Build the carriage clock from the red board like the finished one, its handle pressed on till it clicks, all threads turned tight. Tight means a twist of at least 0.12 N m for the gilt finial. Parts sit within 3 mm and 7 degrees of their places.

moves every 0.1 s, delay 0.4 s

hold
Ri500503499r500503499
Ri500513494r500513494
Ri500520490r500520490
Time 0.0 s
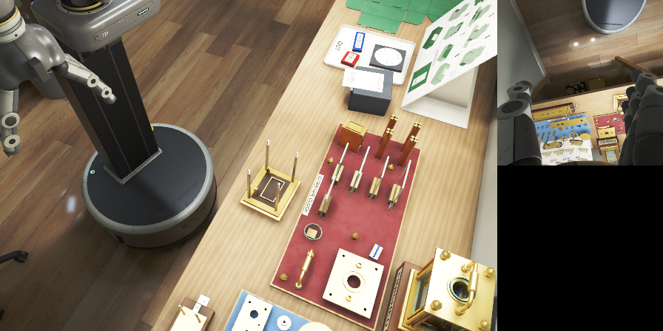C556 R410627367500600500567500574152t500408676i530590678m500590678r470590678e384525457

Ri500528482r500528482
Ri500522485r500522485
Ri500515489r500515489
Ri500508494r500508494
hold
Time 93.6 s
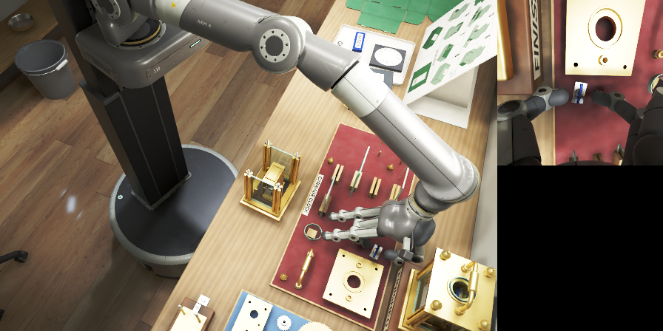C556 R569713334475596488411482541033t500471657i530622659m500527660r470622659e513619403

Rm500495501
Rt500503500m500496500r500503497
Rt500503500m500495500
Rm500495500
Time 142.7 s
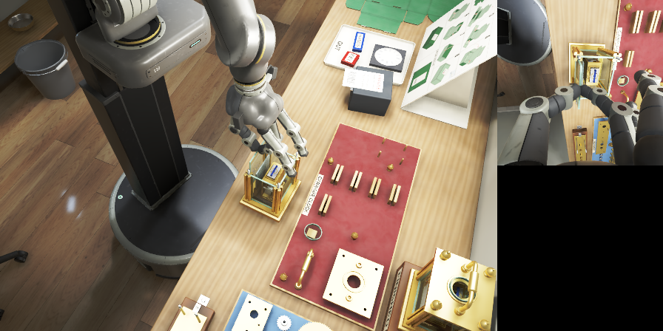C556 R501675381509599495586489451000t500489675i530594677m500508677r470595676e454528426

hold
hold
Rt500509496m500487494
R500501500t500499500m500499500
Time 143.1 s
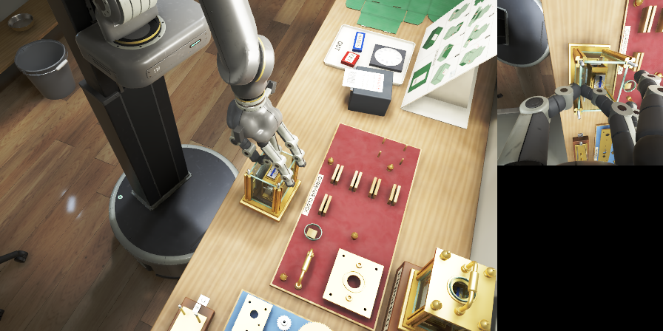C556 R501682381510599495586489451000t500489675i530594677m500508677r470595676e457530422

Rt500498500m500501500
R500501500t500497500m500502500
Rt500496500m500503500
Rt500494500i500509496m500506500r500509496
Rt500494500i500517491m500507500r500517491
Ri500518489m500507501r500519489
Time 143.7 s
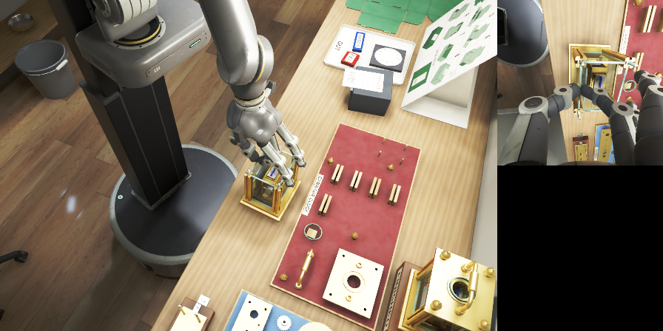C556 R501682381510599495586489451000t500487675i530594677m500510678r470595676e457530422

Ri500515490m500507501r500515490
Rt500499501i500513490r500512491
Ri500512491m500502501r500511491
Rm500499500
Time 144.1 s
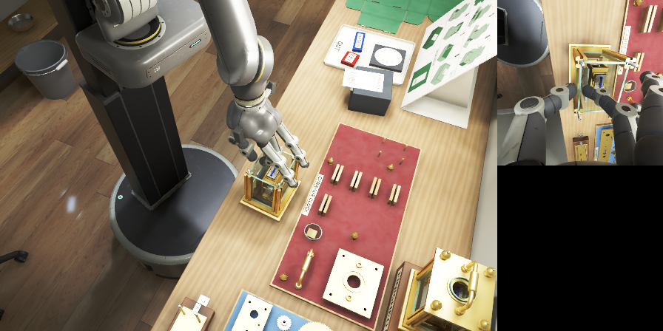C556 R501682381510599495586489451011t500481675i530608670m500515677r470609669e457530422

R500497500i500505496m500498500
R500492500m500498500r500502498
R500489500m500498500
R500489500
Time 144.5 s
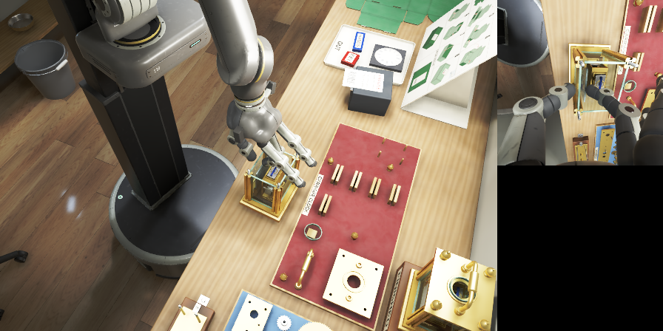C556 R501682381510599495586489451016t500480676i530622660m500520678r470621660e457530422

R500493500
R500497500
hold
hold
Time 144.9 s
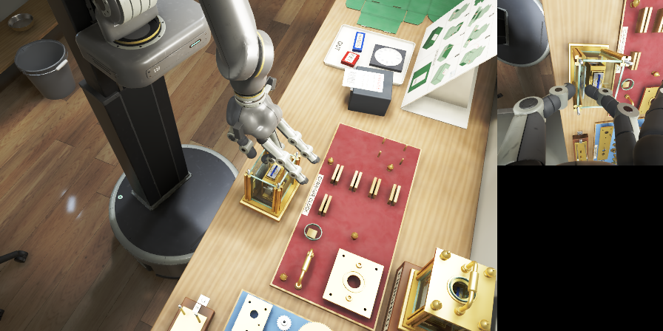C556 R502678381510599495586489451014t500480676i530625657m500517678r470624657e455528425

hold
Rt500496502i500498502m500505502r500498502
Rt500477507i500489508m500524506r500490508
Rt500454507i500480515m500547506r500478516
Rt500436500i500474517m500555501r500471518
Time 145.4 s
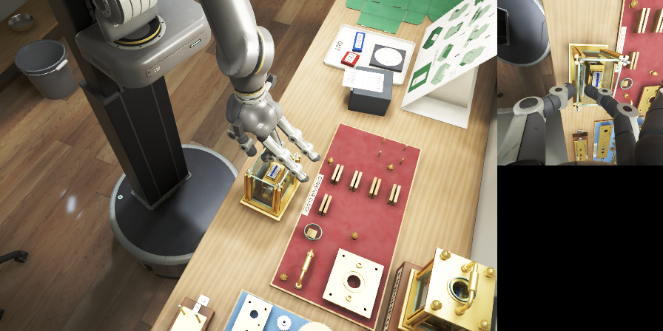C556 R502677381510599495586489451013t500480676i530625657m500517678r470624657e454528425

Rt500448495i500475513m500551494r500475514
Rt500466493i500483508m500533493
Rt500482494
hold
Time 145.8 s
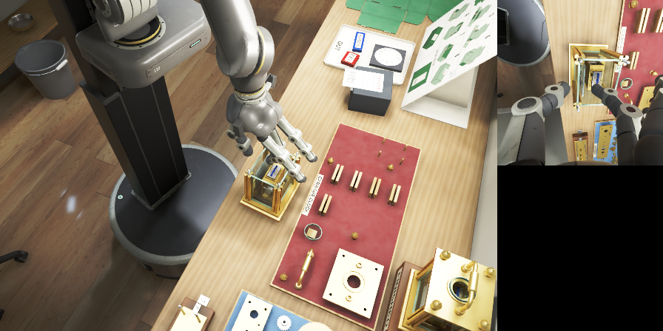C556 R502677381510599495586489451071t500454684i530612667m500548685r470611668e454528425

Rt500496497i500498500m500501499r500498500
R502501493500499500500t500507498i500490500m500491499r500490500
R505504483500498500500t500503501i500498501m500499501r500498501
R510507470500492501500t500508503i500496502m500496502r500496502
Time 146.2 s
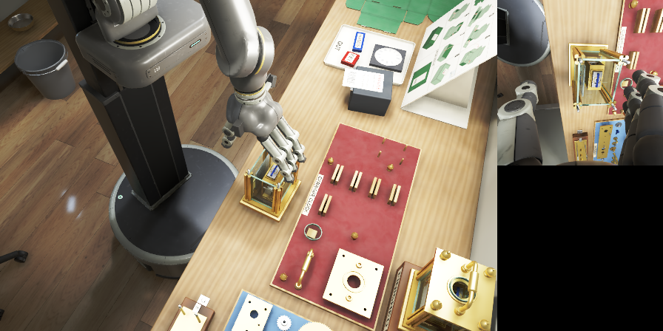C556 R502677381510599495586489451152t500412678i530592678m500588679r470592678e454528425

R514510460500485501500t500503499i500496499m500496499r500497499
R517512454500477501500t500502498i500497499m500497499r500497499
R518512452500470501500i500498499m500499499
R521512453500466501500t500501498i500498499m500499499r500498499
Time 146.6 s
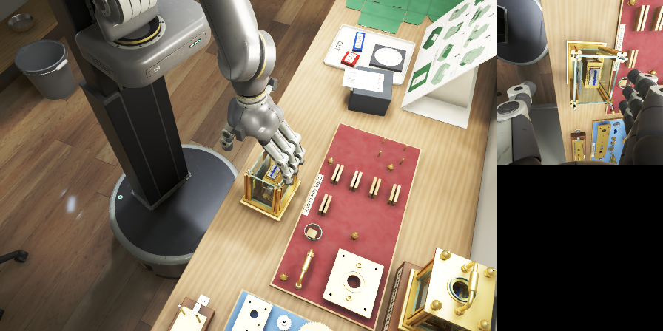C556 R503678376510599495588489454150t500413677i530586679m500586679r470586679e457530420

R524513455500464502500t500504502i500496501m500496501r500497501
R528513457499464502500t500514504i500492502m500491502r500492502
R532512460499465501500t500503501i500498500m500499500r500498500
R535512463499465501500t500509502i500496501m500496501r500495501
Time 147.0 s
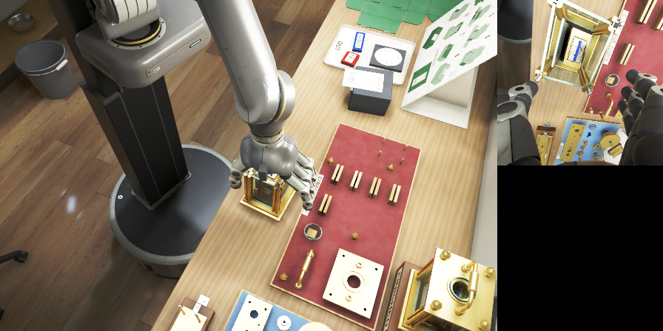C556 R511683355508600499599492491144t500416676i530582678m500583678r470583678e462541401

R537512465498465501500t500497499i500501499m500502499r500502499
R541513468498466500500t500506500i500497500m500496500r500497500
R543512471498467500500t500494498i500504499m500503499r500503499
R541512474497473500500t500494498m500503499
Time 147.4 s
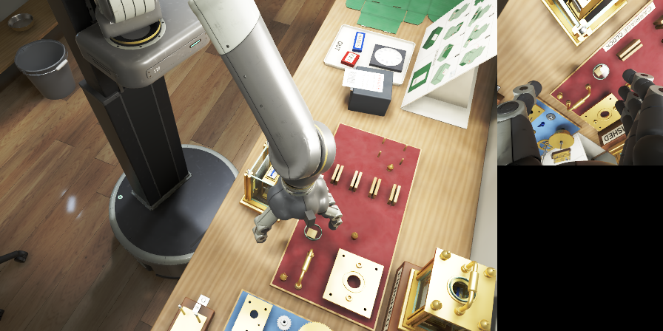C556 R522688339505600503592494539129t500424678i530576679m500576680r470577680e467553389

R539513477498481500500
R530514482498489500500
R519514489
R509510494499499499500
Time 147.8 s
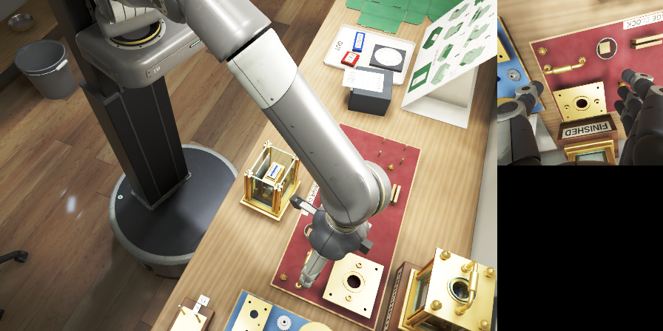C556 R542695323501600504555497583129t500424678i530576679m500576679r470577679e478578377

hold
hold
hold
R500500500
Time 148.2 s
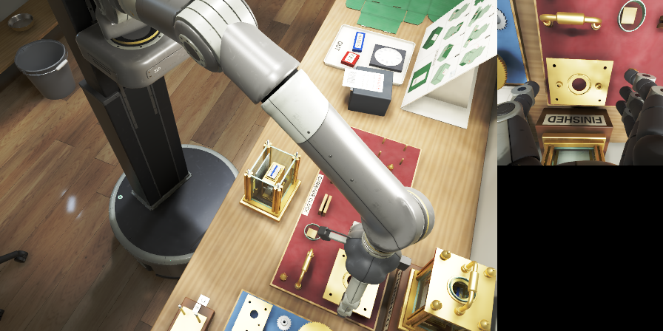C556 R553701317500600502543498590137t500419676i530579678m500579678r470579678e485593375

R500503500
R500507500
R500512501
R500514500
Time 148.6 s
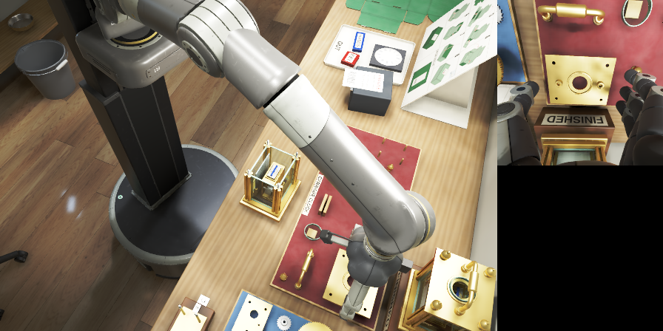C556 R553701316500600502542498591138t500418676i530579678m500579678r470579678e485593375

R500512500
R500509500
R500506500
R500503500
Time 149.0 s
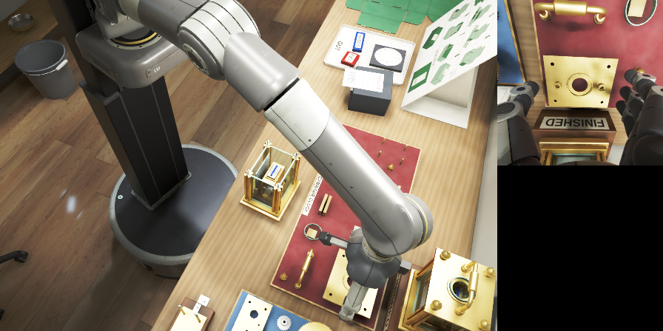C556 R553705316500600502542498591138t500418676i530579678m500579678r470579678e486596375

hold
hold
Rt500504500i500496500m500496500r500497500
Rt500505500r500496500
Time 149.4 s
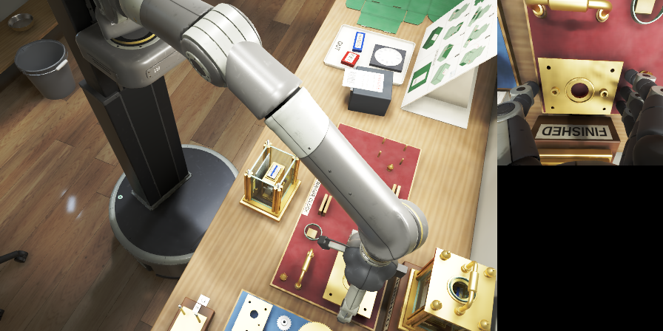C556 R553709316500600502542498591138t500418676i530579678m500579678r470579678e486598374

R500500500i500496500m500496500
Ri500496500m500496500r500496500
Rt500502500i500496500m500496500r500496500
Ri500496500m500495500
Rt500503500i500496500m500495500r500496500
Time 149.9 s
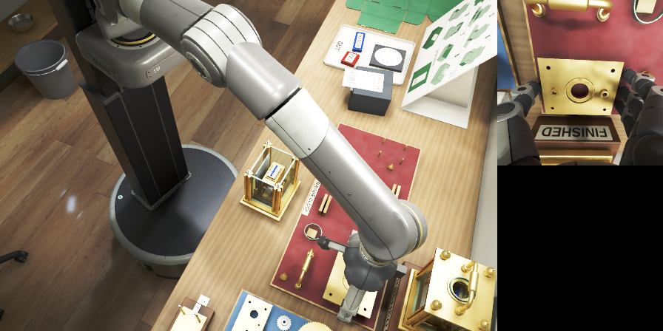C556 R553709316501600502542498591128t500423676i530575678m500574678r470575679e486598374

Ri500496500m500495500r500496500
Rt500503500i500496500m500501500r500496500
Rt500498500i500501500m500501500r500496500
Rt500508501i500497501m500495501
Rt500526501i500487501m500485501r500488501
Rt500544498i500477501m500476501r500479501
R500500500500500499500t500548497i500475501m500475501r500476501
Rt500548496i500473500m500473500r500474500
R500498500m500472500
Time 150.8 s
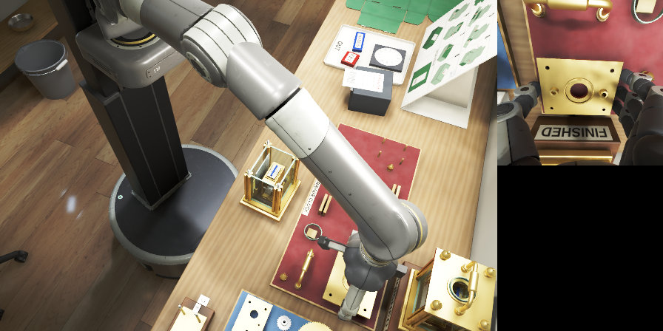C556 R553709316500600502542498591121t500426676i530570678m500569678r470569678e486598374

R500497500
R500495500
R500492500
R500489500
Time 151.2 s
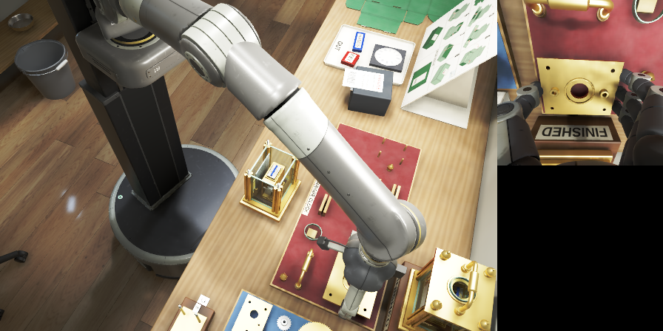C556 R553709316501600502542498591117t500428676i530569678m500569678r470569678e486597374

R500488500
R500486500
R500486500
R499488500
